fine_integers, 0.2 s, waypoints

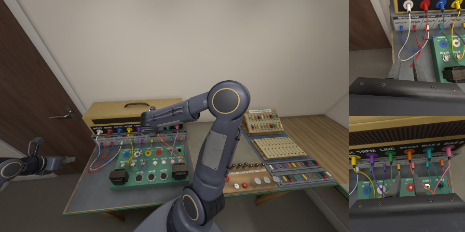R 467 -263 234, 42 -29 -86, -57 -82 0, 28. L 593 156 225, 42 -41 -81, -70 -71 0, 28. Base. Head -40 41. Camera 38 -54 760, 58 -49 -66, -64 -77 0
46679,-26297,23404,27547,-8603,7582,2760,59257,15647,22470,25767,-10555,8367,2766,0,0,0,-6979,7154

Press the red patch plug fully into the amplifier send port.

43868,-23193,25436,27775,-8697,7137,2760,59260,15635,22475,25768,-10552,8370,2766,-6,0,-2,-6974,7154
